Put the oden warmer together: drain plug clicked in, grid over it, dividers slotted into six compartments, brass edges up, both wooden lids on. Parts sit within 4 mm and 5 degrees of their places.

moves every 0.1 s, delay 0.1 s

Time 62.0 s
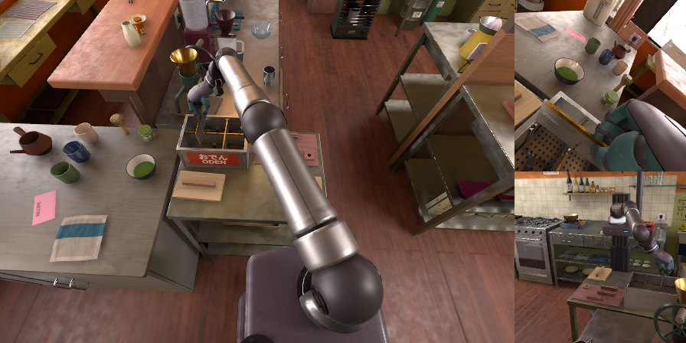C558 R447665416498600495400497495000t516543623i521556623m503555624r490540566l478539560e504598341

R503507497505499504500
R503509497504499503500
R502510497
R501510496
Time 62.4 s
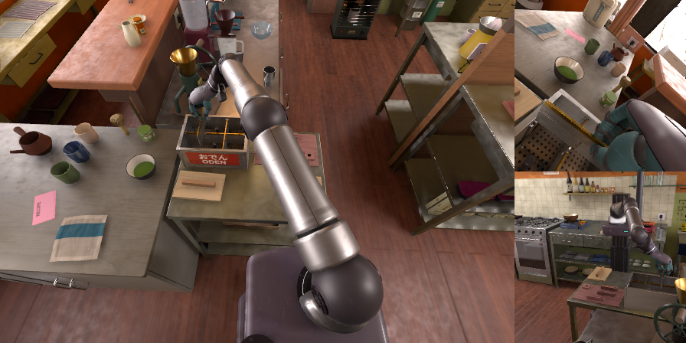C558 R447668416493600500400494494000t516543623i521556623m503555624r490540566l478539560e504594340

R501510497
R501509498498500500500
R501508499497500501500
R501508502496500501500
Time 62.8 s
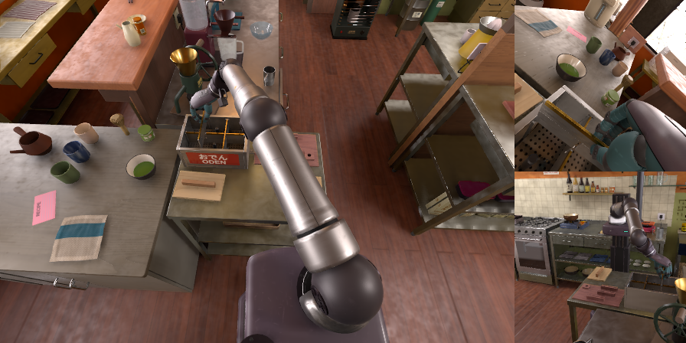C558 R447672415493600500400493494000t516543623i521556623m503555624r490540566l478539560e504596340

R502509503495500501500
R502507502495500500500
hold
hold
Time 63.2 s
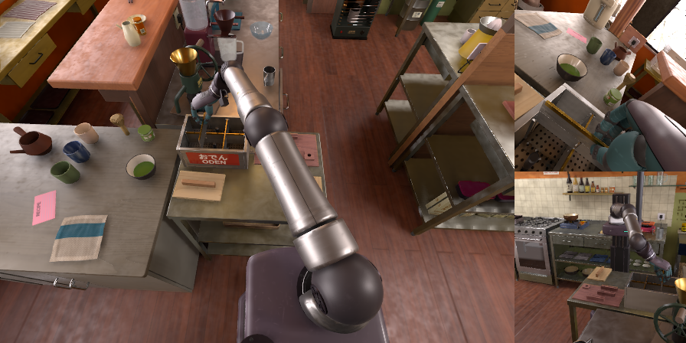C558 R447675416493600494400492494000t516543623i521556623m503555624r490540566l478539560e505605343

hold
hold
hold
hold
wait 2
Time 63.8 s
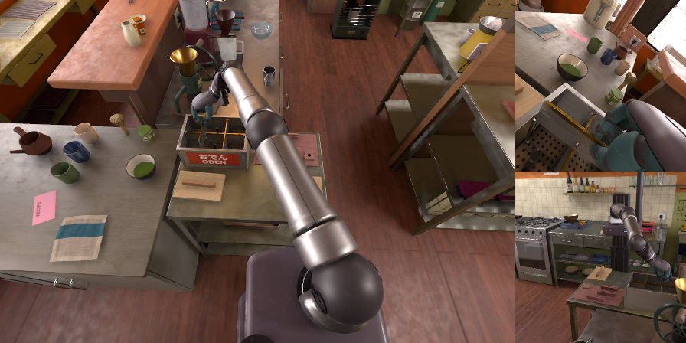C558 R447675416493600493400492494000t516543623i521556623m503555624r490540566l478539560e506608343

R502498497
hold
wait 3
R501504498
R501509498
